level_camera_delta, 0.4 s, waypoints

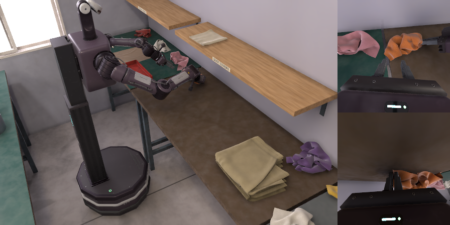R 135 1159 1903, 26 71 66, -92 -3 39, 3. L -51 1083 2019, 72 68 16, 21 0 -98, 40. Base. Camera 1176, -4 59 80, 100 7 0

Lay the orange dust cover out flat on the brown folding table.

R496483483501501501503 L499499500 B500500500
